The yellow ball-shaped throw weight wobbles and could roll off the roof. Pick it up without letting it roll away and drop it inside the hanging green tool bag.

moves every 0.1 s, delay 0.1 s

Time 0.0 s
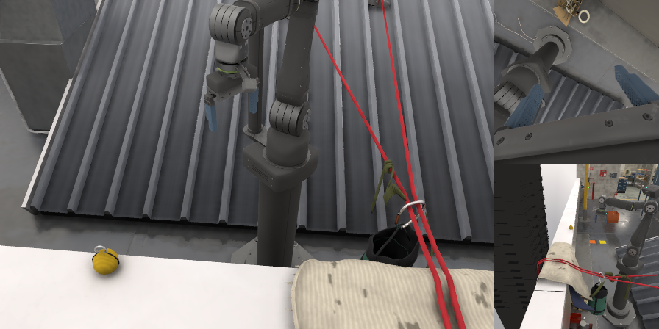C541 R492630443500600500423500436110

hold
R495501495500501500500
R488503488499502500497
R478506479499504499500
R470507472498506499500
R464510465498507499500
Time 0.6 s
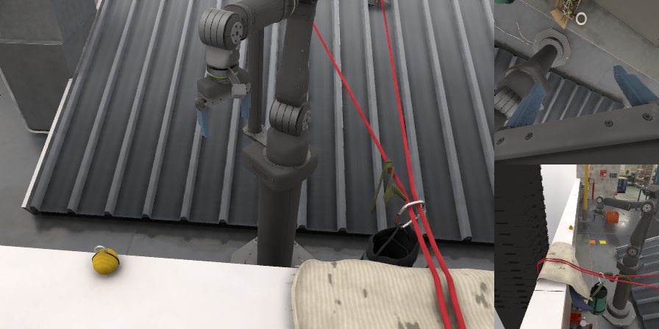C541 R484632435501600499420500441107

R462510463498507499495
R460511460498508499500
R460510461497508499500
R460510462497507499500
R459510461497508500496
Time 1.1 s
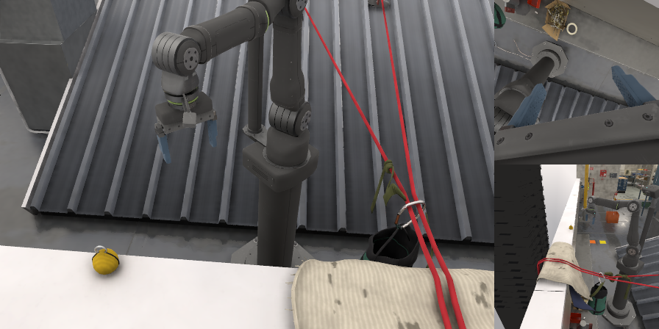C541 R464637416503600495412500452102

R460510461498508500500
R461510461498508499500
R460510461497507499500
R460509462497507499496
R461511462497507499500
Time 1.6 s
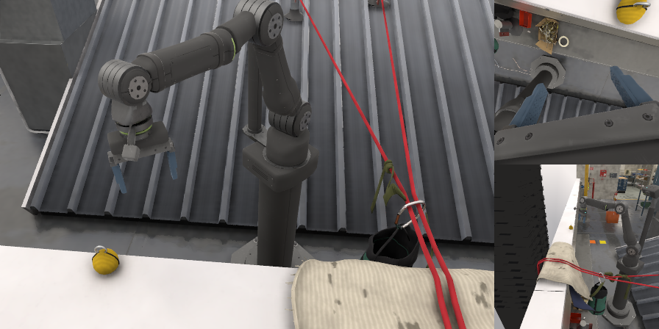C541 R445642398503600491407500463094

R463514463498507499500
R468517465498506500500
R472523465498505500500
R479527469498504500500
R483531473499503500497
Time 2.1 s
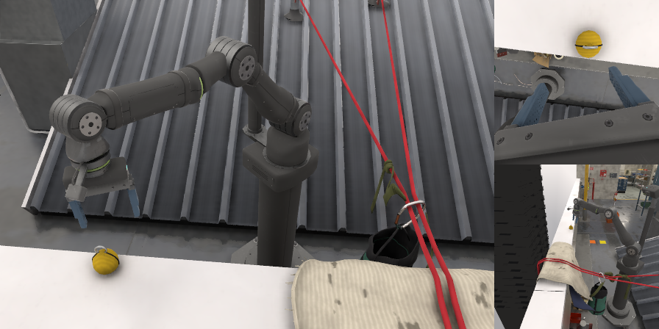C541 R427652378504599487404500474094

R489528479499501500497
R494523485500500500497
R497513491
R499506496
hold
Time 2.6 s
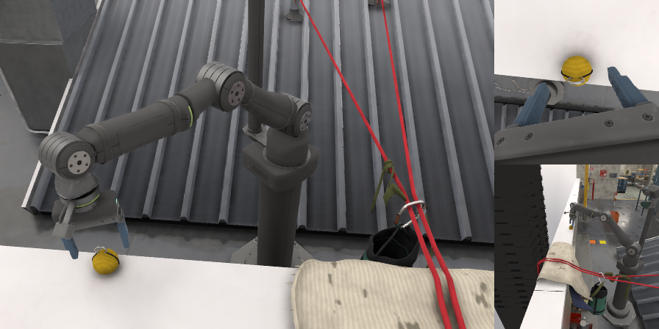C541 R424662371504599487403500474091

hold
hold
R500500500
hold
hold
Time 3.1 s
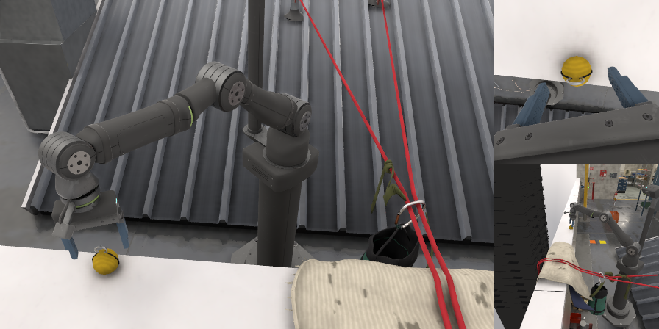C541 R424662371504599487403500474091

R500507500500500500495
R501515500500500500488
R501521500
R501521499500500500483
R501518499
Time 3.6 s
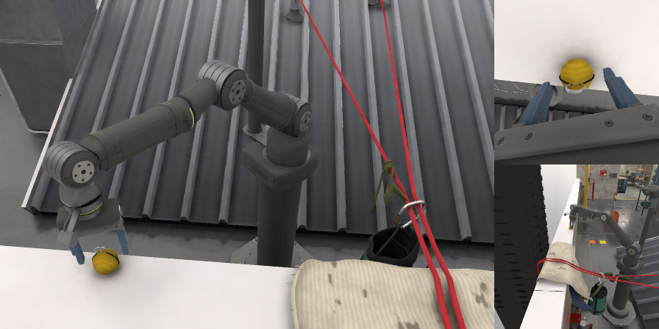C541 R424668371504599487403500474074

R501515498
R500509499
hold
hold
hold
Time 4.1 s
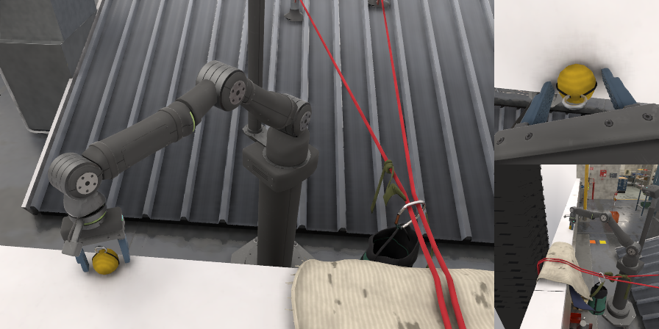C541 R425673371504599487403500474074

R500499500499500500470
hold
hold
R500501500
hold
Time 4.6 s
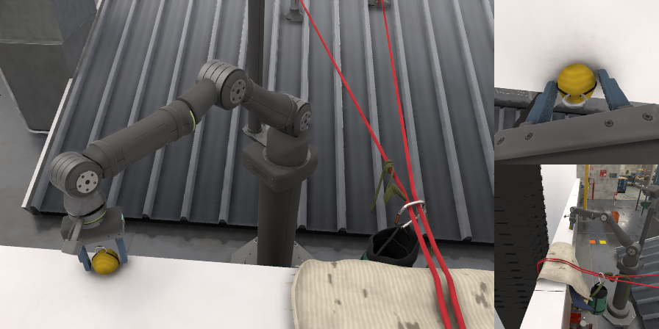C541 R425673371504599486403500474053

hold
R501497500
R501489501
R502480502500500500490
R502473503
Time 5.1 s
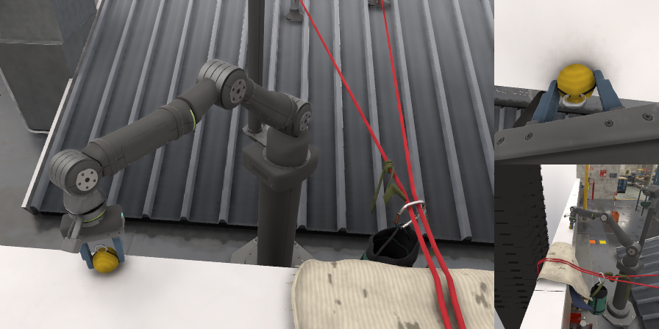C541 R425671371504599486403500474052

R502472502
R501477502
R501486501
hold
hold
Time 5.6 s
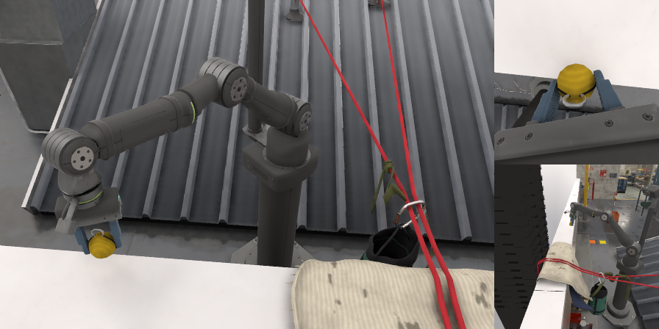C541 R426660372504599486403500474051

hold
hold
hold
R510499505500500499500
R522499511500500498500
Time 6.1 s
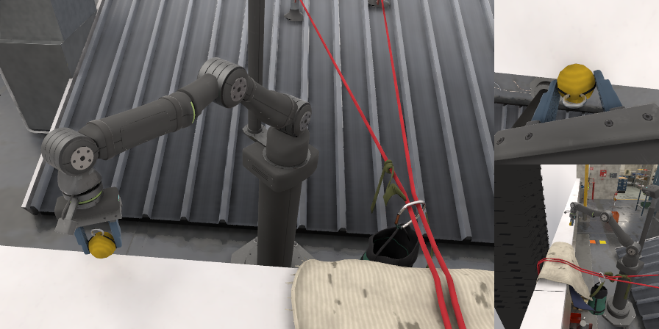C541 R426660372504599486403500474051

R538498518499499496500
R547499521499498494500
R553498524498498493500
R554499525499498493500
R554499526499498493500
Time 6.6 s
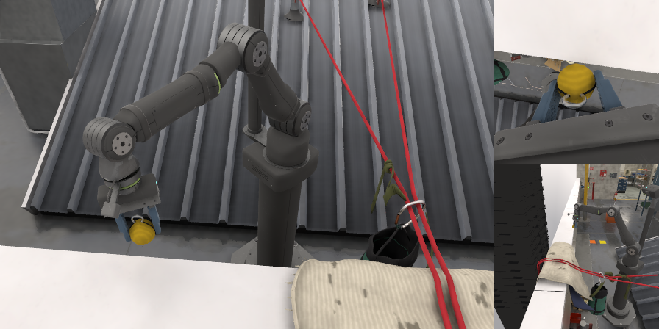C541 R450660383514598484404509472051

R555501525499498493500
R554504525498498493500
R555507525499498493500
R554510525499498492500
R552513524499498492500
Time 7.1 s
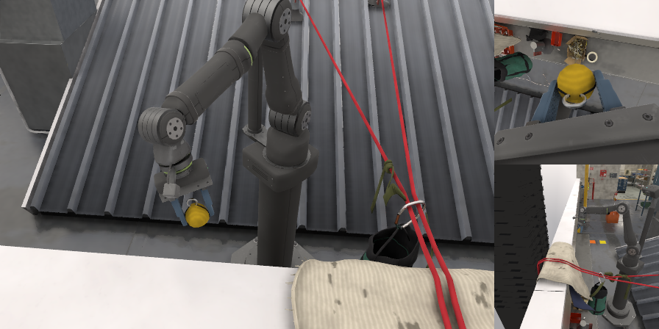C541 R475663394524595482407518469051

R552517524498498491500
R552519524498498491500
R550520524498498492500
R552521523498497492500
R551522523498497491500
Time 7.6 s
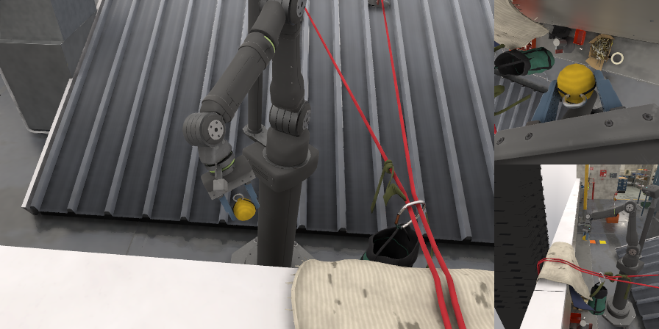C541 R504673408539590480412531464051

R550522523498497491500
R550521524498498491500
R551521523498498492500
R550521523499498492500
R550522523499497491500
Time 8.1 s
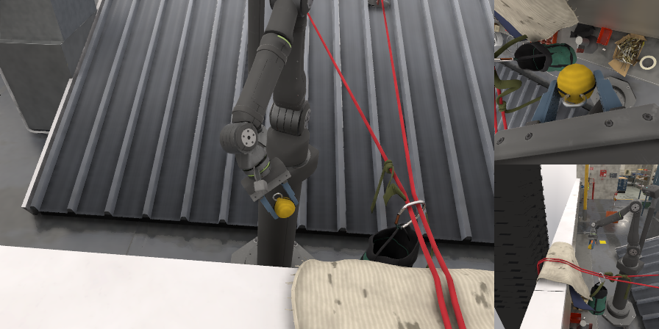C541 R531685419553582479419542460051

R549521523498497491500
R550521523498498491500
R550521524498498492500
R549521523498497492500
R550521522498497492500
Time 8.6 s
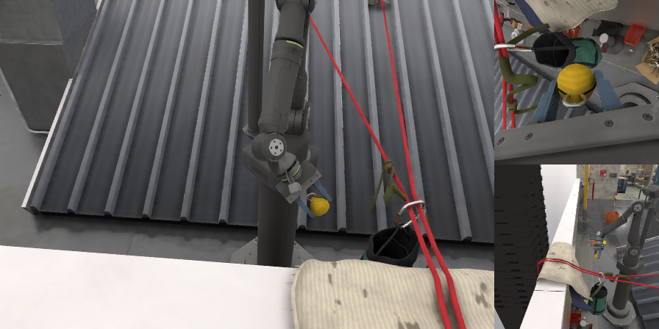C541 R556696431565573479427552455051

R549522519498498492500
R548525514499498493500
R545526509499499494500
R542527503499499496500
R538527499
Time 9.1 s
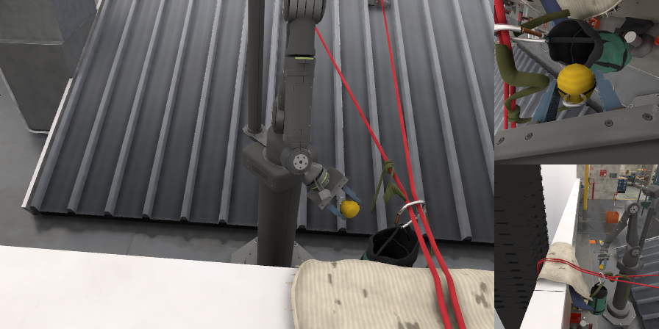C541 R580709438573565479434558452051

R530523495
R522517495
R511508496
hold
R500500499500500499500
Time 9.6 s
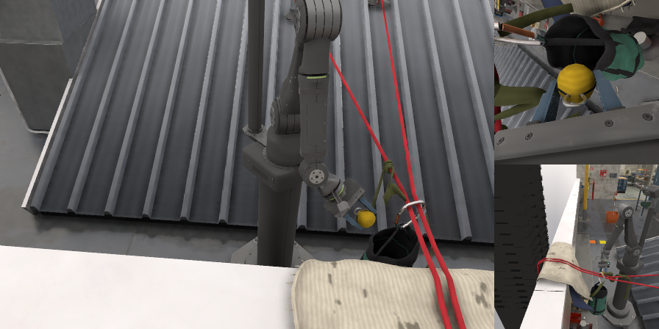C541 R590717436573565479435558452051

hold
hold
R507504498
R515511496
R524518495500499500500
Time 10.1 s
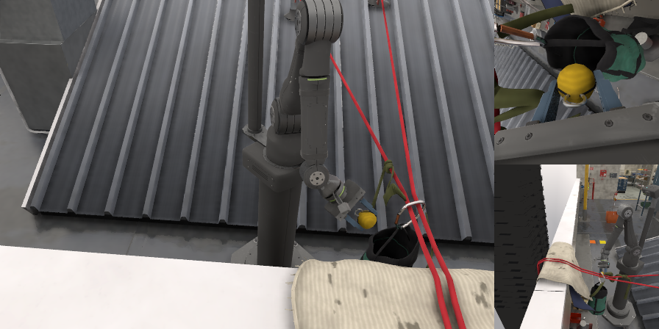C541 R592718436574564479435559452051

R527521494
R529523493
R527522493
R524520494
R520517494
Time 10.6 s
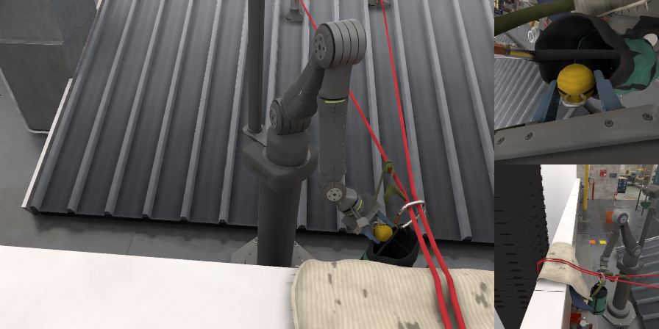C541 R605729432574565480435559451051

R517514495
R513511496
R507506499
hold
hold
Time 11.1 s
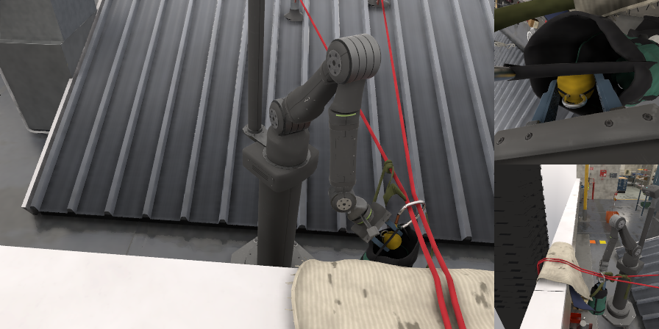C541 R612735431574564480435559451051

hold
R500500500500500500511
hold
hold
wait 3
R495496501
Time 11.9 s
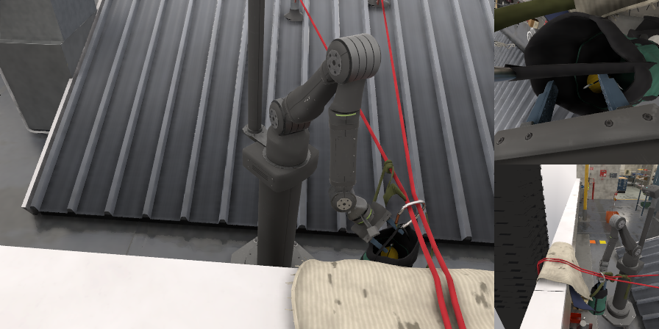C541 R612735431574565480435559451062

R488490503
R478481506
R470474508
R462469508500500500517
R459470508
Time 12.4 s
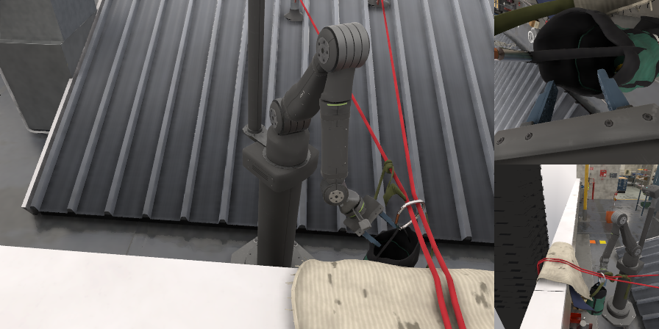C541 R604728433574564480435559451062

R456471507500500500538
R457474505
R462478503500500500540
R472484502500500500522
R483491502
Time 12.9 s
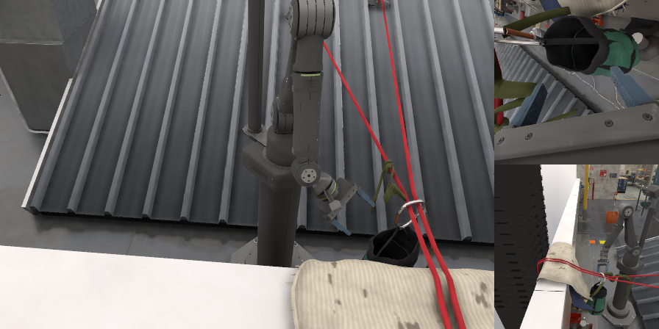C541 R581713436574564480435559451109

hold
hold
hold
hold
hold
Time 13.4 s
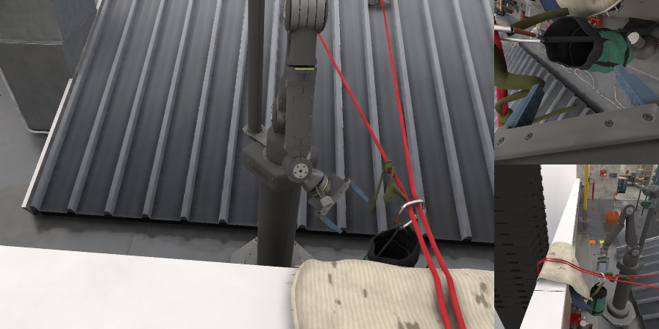C541 R578712437574564480435559451109

hold
hold
hold
hold
hold
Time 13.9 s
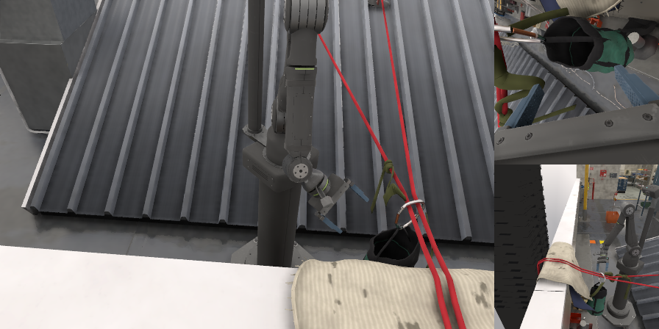C541 R578712437574564480435559451109

hold
hold
hold
hold
hold
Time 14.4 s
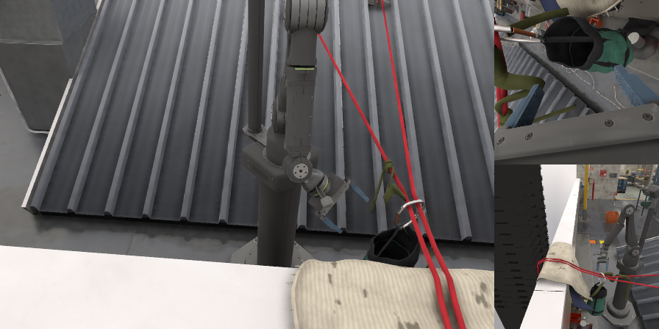C541 R578712437574564480435559451109

hold
hold
hold
hold
hold
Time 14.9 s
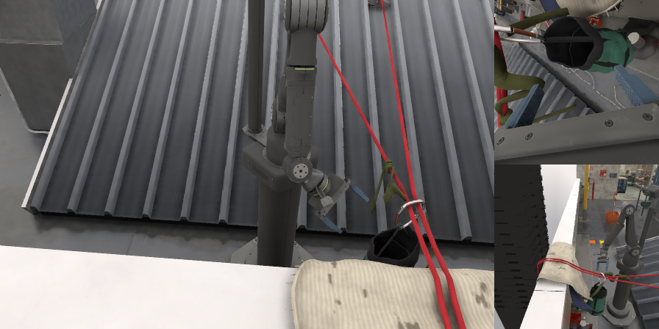C541 R578712437574564480435559451109

done
